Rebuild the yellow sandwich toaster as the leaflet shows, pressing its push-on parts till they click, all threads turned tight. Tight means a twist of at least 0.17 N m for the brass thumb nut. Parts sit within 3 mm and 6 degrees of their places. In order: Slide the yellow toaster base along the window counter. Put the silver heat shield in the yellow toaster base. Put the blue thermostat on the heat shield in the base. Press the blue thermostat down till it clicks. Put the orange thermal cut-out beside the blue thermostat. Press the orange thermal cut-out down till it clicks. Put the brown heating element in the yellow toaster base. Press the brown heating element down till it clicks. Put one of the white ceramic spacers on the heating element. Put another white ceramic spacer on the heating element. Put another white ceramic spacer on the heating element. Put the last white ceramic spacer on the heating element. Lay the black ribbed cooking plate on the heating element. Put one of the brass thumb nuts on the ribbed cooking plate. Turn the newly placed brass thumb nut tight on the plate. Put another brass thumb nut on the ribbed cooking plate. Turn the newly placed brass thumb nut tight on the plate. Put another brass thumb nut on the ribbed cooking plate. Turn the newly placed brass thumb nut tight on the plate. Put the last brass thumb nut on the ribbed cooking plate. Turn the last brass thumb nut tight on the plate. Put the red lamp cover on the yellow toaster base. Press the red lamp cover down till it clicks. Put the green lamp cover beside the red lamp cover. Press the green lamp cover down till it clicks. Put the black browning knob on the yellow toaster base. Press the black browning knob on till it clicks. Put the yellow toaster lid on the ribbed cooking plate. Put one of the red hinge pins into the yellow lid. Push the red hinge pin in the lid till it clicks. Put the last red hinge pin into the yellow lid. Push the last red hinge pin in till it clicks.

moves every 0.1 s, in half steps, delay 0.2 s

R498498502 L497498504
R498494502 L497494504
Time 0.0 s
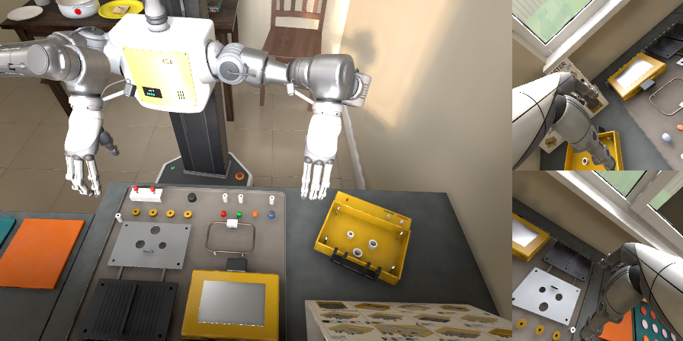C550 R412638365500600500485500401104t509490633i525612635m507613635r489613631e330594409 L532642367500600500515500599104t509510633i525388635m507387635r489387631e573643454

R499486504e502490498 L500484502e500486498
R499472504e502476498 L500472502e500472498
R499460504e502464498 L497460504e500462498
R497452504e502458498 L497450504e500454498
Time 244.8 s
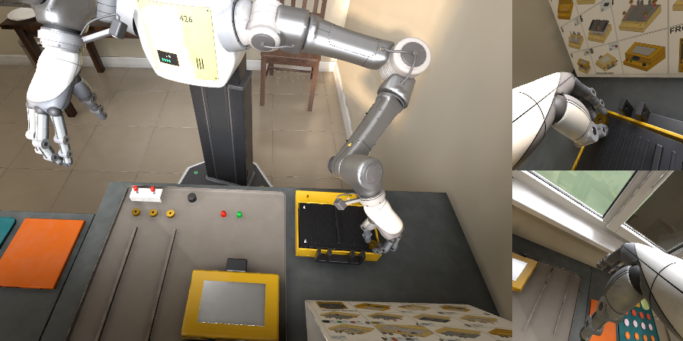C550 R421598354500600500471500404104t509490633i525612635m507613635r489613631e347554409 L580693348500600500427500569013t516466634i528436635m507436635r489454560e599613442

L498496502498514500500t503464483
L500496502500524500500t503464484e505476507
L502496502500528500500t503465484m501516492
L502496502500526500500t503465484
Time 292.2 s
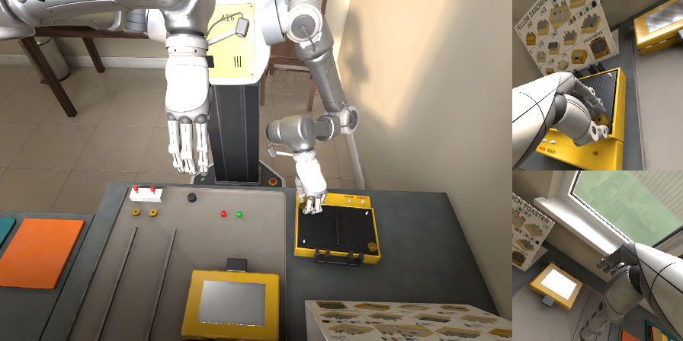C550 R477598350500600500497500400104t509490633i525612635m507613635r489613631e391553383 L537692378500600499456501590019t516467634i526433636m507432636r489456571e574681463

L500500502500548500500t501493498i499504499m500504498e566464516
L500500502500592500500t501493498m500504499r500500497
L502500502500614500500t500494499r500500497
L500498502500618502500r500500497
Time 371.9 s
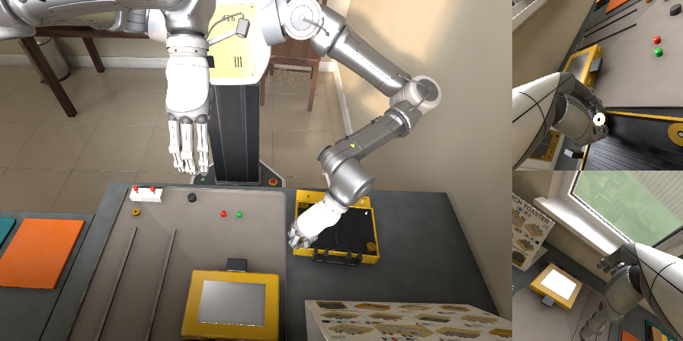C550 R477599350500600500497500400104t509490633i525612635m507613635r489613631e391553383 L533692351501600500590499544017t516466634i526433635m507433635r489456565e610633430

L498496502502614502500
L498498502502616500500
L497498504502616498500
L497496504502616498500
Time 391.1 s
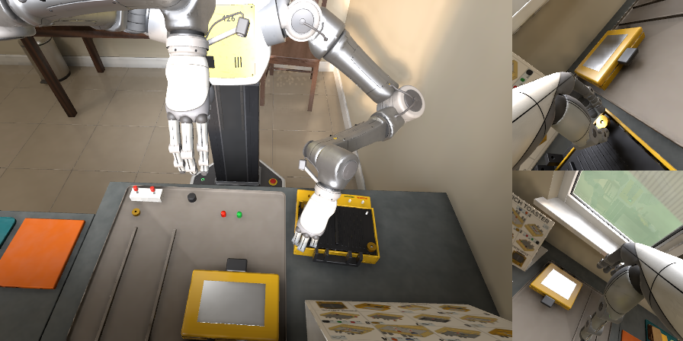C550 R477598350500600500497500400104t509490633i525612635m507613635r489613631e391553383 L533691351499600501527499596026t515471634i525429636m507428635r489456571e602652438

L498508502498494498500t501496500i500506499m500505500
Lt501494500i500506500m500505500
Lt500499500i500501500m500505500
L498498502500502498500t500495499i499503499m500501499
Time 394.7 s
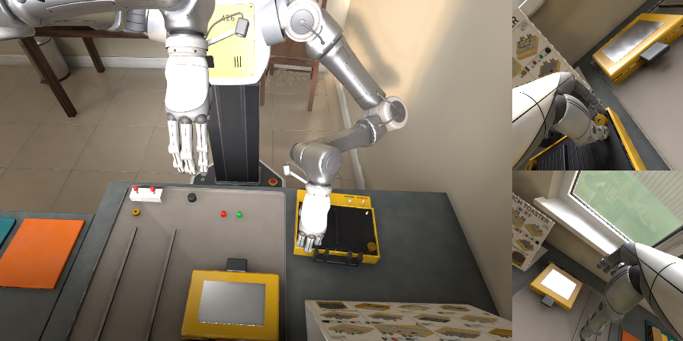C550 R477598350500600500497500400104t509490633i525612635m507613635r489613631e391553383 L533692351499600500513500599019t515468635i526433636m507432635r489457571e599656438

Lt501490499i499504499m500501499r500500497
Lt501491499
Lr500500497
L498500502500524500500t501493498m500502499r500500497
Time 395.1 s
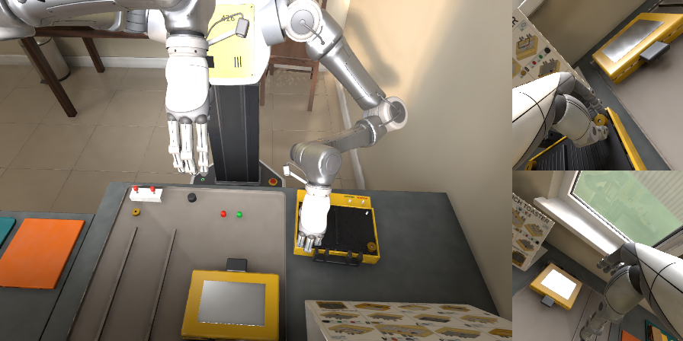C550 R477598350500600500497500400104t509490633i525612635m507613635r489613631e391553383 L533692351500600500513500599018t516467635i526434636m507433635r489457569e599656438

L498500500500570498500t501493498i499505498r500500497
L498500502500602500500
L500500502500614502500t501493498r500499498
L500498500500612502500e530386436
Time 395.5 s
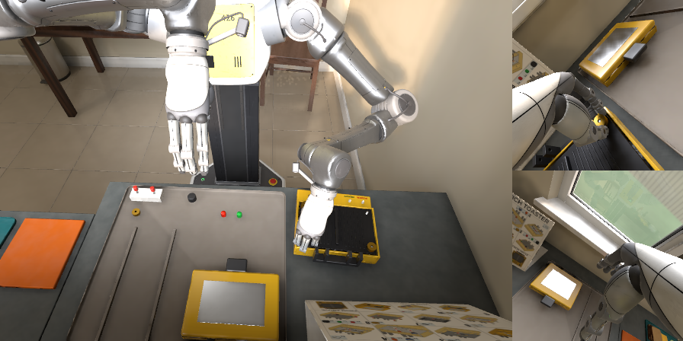C550 R477598350500600500497500400104t509490633i525612635m507613635r489613631e391553383 L533693351501600500545499589017t516467634i526435635m507433635r489457566e604650437

L500500500502606502500
L500498500502606502500
L498498500502610502500
L496498501502616500500
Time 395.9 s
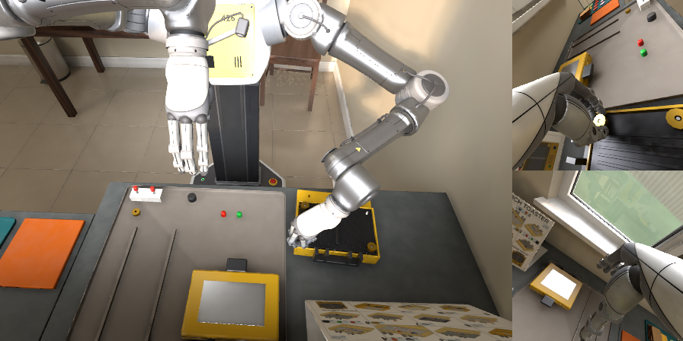C550 R477598350500600500497500400104t509490633i525612635m507613635r489613631e391553383 L533693351501600499598499520017t516467634i526434635m507433635r489456564e610625422

L496498501502616500500
L496498501502616500500
L496498501502616500500
L496496501500600498500t500496499i500503499
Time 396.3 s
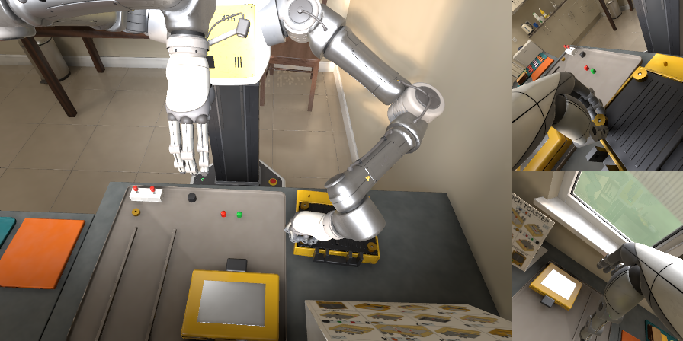C550 R477598350500600500497500400104t509490633i525612635m507613635r489613631e391553383 L533693351499600499586500448017t516467634i526434635m507433635r489456564e601625409

L494494501500556498500t500499500i500501500m500501500
L495490503500502498500t500501500i500499500m500499500
L497484504500442498500
L499482504500400498500t500500499i499499500m500498500
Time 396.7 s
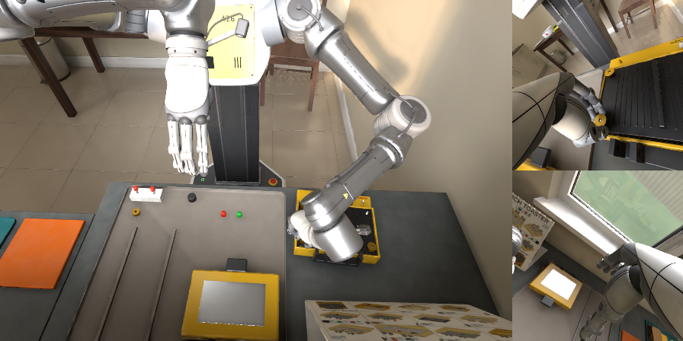C550 R477599349500600500497500400104t509490633i525612635m507613635r489613631e391553383 L533692351499600500546500411019t515468634i526433636m507433635r489456564e589626397

L500490502500386500500t500501500m500498500e568494571
L500496502500384500500t500503500i500495500m500496500r500500502
L500498502500384502500r500501504
L500498502498386502500r500501505
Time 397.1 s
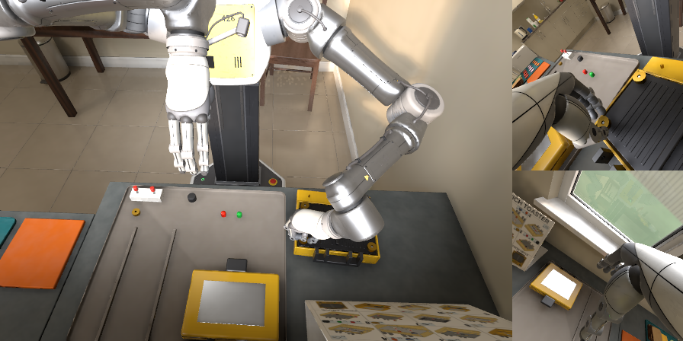C550 R477598350500600500497500400104t509490633i525612635m507613635r489613631e391553383 L533690351501600500593499462021t515469634i525432636m507431635r489456564e599624408

L497498504498388502500r500501504e536528580
L493498505498390502500r500500503e509588586
L495498505498388502500e482622580
L498500502496386499500
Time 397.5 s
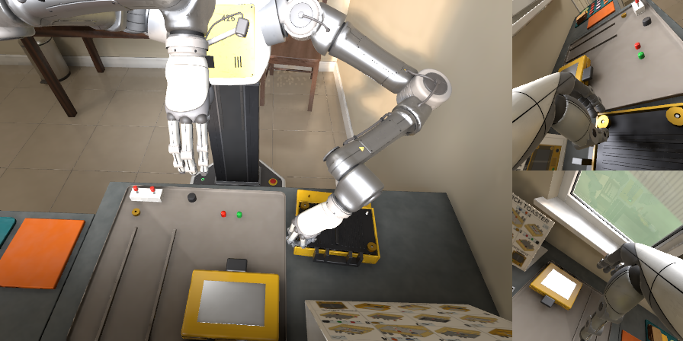C550 R477598350500600500497500400104t509490633i525612635m507613635r489613631e391553383 L533690351501600501590499543027t515471634i526428636m507428635r489457570e611625424

L498504502496384499500r500500501
L498508502496398499500t500498500i500503500m500502500
L498510502496442499500t501496500i500506500m500504500
L498508502498480498500m500504500
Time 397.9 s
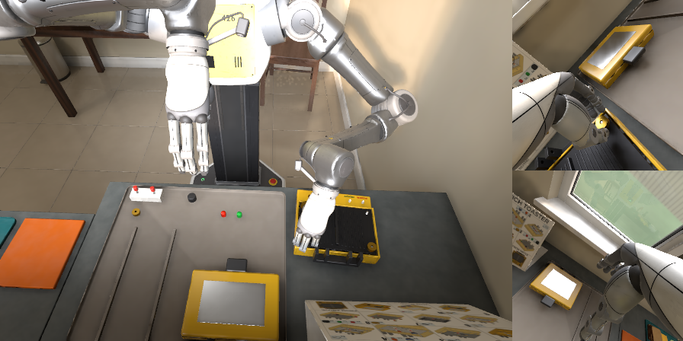C550 R477598350500600500497500400104t509490633i525612635m507613635r489613631e391553383 L533691351499600500522500598026t515471634i526428636m507428635r489457571e600655439

L500504502t501497500i500506499m500505500
Lt500501500i500504500m500505500
L498500502t499500500i499502500m499500500
L498500502500512500500t500495499i499503499m500501499r500500498
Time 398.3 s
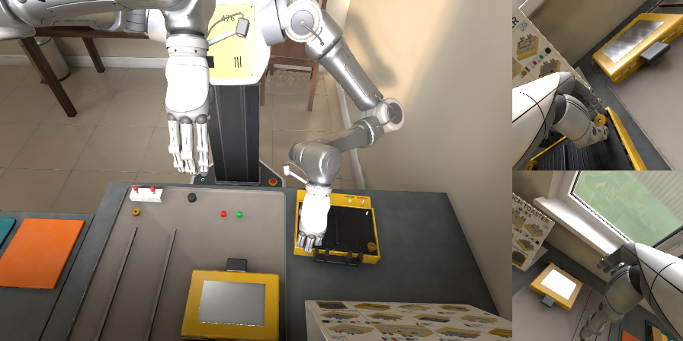C550 R477598350500600500497500400104t509490633i525612635m507613635r489613631e391553383 L533692351500600500513500599019t515468634i526434636m507433636r489457571e597658439

L497500504500556500500t501494499r500500497
L500498502500596500500t501493499i500503499m500503499r500500497
L500498502500612500500t500495499r500500497
L502498500500612500500t500495499r500500497e540384439
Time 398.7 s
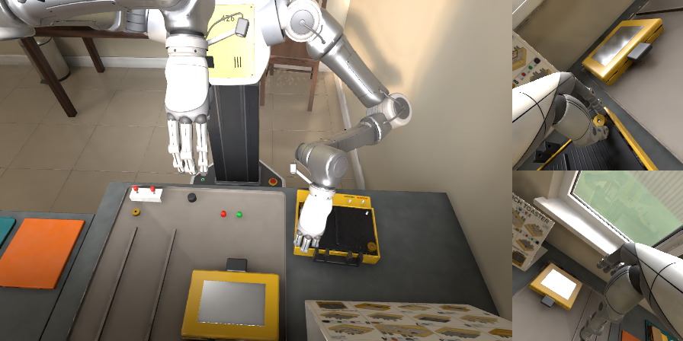C550 R477598350500600500497500400104t509490633i525612635m507613635r489613631e391553383 L533693351501600500549500587017t516467634i526435635m507432635r489457569e605647437

L502498498502610502500t500495499r500500497
L502498498502610502500t500495499r500499498e485446423
L500498498502612502500
L498498502502614502500t500494498i499504499m500501499r500499498
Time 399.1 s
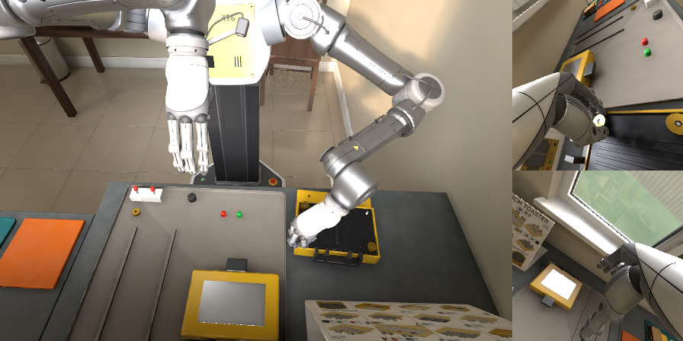C550 R477598350500600500497500400104t509490633i525612635m507613635r489613631e391553383 L533693351501600499594499533018t515468634i526434635m506433635r489457566e610630428

L495498503502616500500t500495499
L495498505502618500500t500495499m501500500r500499499
L497498504502618498500m500501500
L498496502502606498500t500496499i500503499
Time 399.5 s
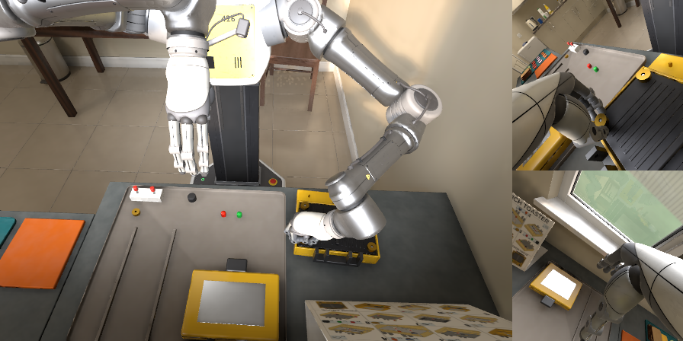C550 R477598350500600500497500400104t509490633i525612635m507613635r489613631e391553383 L533693351499600499582500443018t516468634i526434636m507434634r489455563e597628406

L496494501502564498500t500499500i499500500
L495490503500514498500t500501500i500499500m500500499r500501500
L497486504500452498500i500499500e525492520
L499484504500404498500t500501500i500499500m500499500
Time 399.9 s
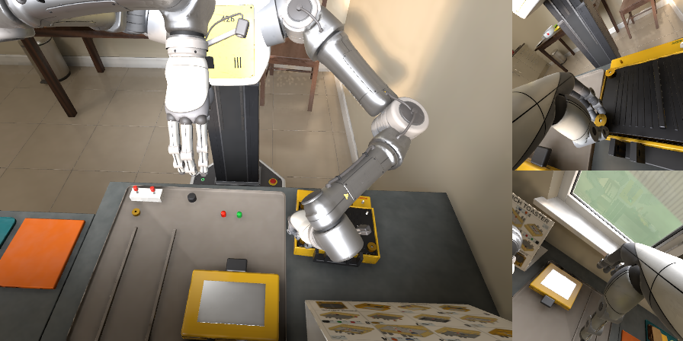C550 R477599349500600500497500400104t509490633i525612635m507613635r489613631e391553383 L533692351499600500547500412019t515469635i526433636m506434635r489455564e589627398

L502488502500384500500i500498500m500498500
L502496502500382500500t500502500i500495500m500496501r500500502
L500498502500382500500m500496501r500501505
L500500502498382502500t500501500m500497501r500501506
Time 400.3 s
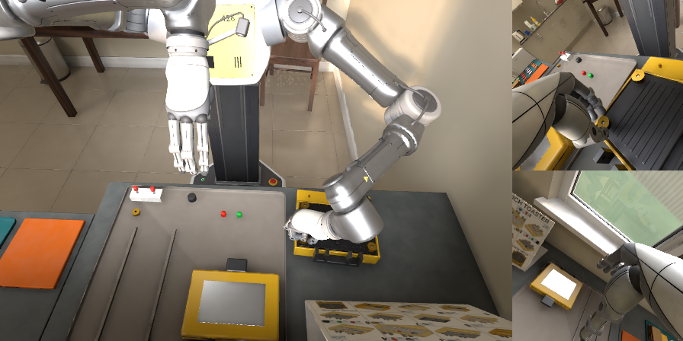C550 R477598350500600500497500400104t509490633i525612635m507613635r489613631e391553383 L533690351501600500591499460022t515470634i526431636m506432634r489456564e599626407

L497504504496384501500e540524585
L495504503496394501500m500499500r500500503e514562579
L495500503497434504500
L498498502497476504500
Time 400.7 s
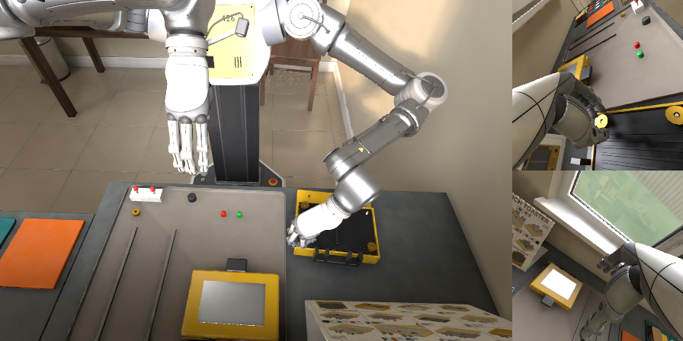C550 R477598350500600500497500400104t509490633i525612635m507613635r489613631e391553383 L533691351501600501586499550027t515471634i526427636m506429635r489457570e610631429

hold
L498500502498500500500
hold
hold
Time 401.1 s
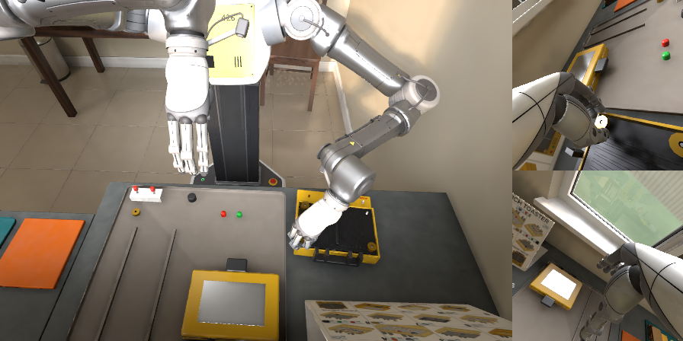C550 R477599349500600500497500400104t509490633i525612635m507613635r489613631e391553383 L533691351500600500581500559027t515471634i526427636m506428635r489457571e610634432

hold
L498498502
L498500502500494498500t500501500m500498500
L500502502500484498500
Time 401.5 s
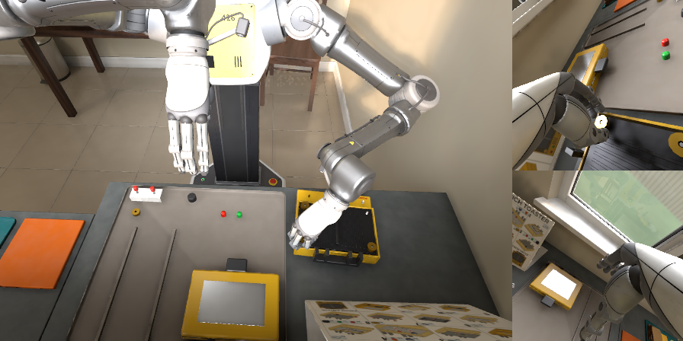C550 R477598350500600500497500400104t509490633i525612635m507613635r489613631e391553383 L533691351500600500581501559027t515471634i526427636m506428635r489457571e610634432

L500504502500482500500
L497504504500490500500
L498502502t501495500i500505500m500504500
Lt501494500i500506500m500505500
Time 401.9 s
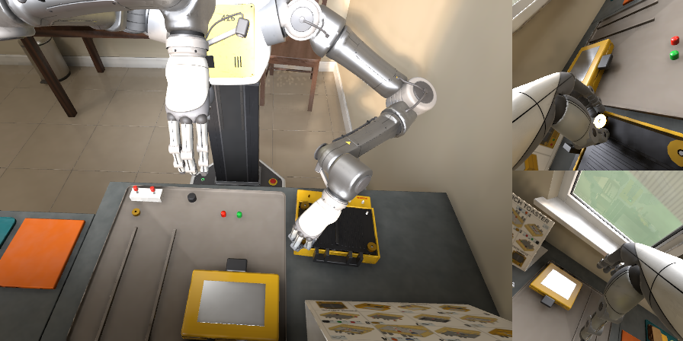C550 R477598350500600500497500400104t509490633i525612635m507613635r489613631e391553383 L533692351500600500574500567029t515472634i526427636m506426635r489457571e610637434

Lt501494500i500507500m500505500
Lt500500499i500507500m500505500
Lt500500499i500507499m500505500
Lt500498500i499503499m501500500
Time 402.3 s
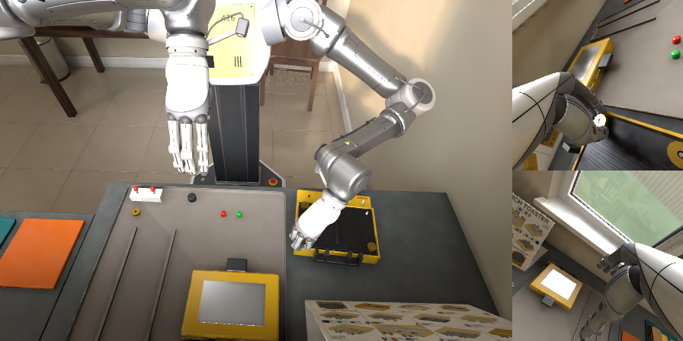C550 R477598350500600500497500400104t509490633i525612635m507613635r489613631e391553383 L533692351500600500574500567019t515468635i526434636m506432635r489457571e610637434

Lt502483496i498508497m500505497r500500499
Lt504468489i497514495m499512494r500500497
Lt505460481i496520491m499517491
Lt505462482r500500497
L498498502500506500500t505462482i496521491m500517491r500500497
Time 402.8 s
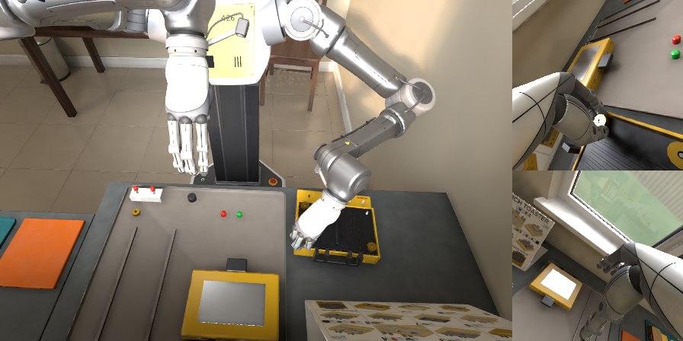C550 R477598350500600500497500400104t509490633i525612635m507613635r489613631e391553383 L533692351500600500574500567015t516466634i526436636m506434635r489457569e610637434

L498498502500516500500t504463483r500500497
L498498502500526500500t504462483m499518492r500500497
L498498502500528500500t504462482r500499497
L498498502500528500500t505462482r500499497
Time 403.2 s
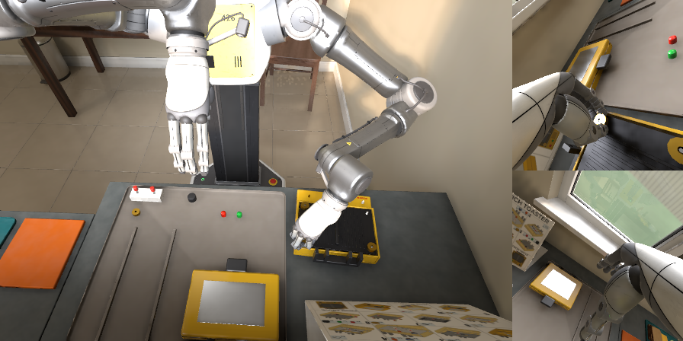C550 R477598350500600500497500400104t509490633i525612635m507613635r489613631e391553383 L533693351500600500579500561014t516465634i528437635m508434634r489457565e610635432

L498498502500528500500t505462482r500499497
L498498502500522500500t505462482r500499498
L498498502500512500500t505462482
Lt505462482m498518491r500498499
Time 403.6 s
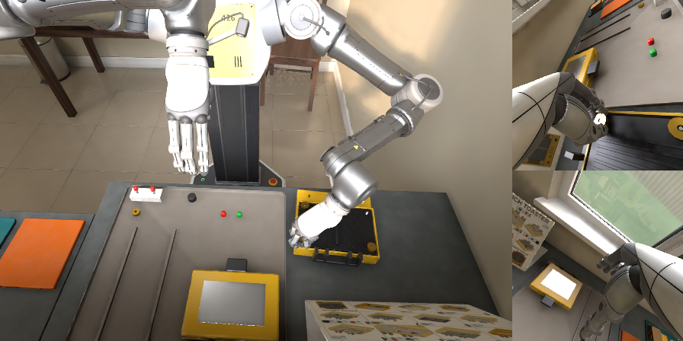C550 R477598350500600500497500400104t509490633i525612635m507613635r489613631e391553383 L533693351500600500590500544014t516465634i528437635m508434635r489455562e610631428

Lt505462482
Lt505462482
L498498502500508498500t505462482
L498498502500518498500t505463482
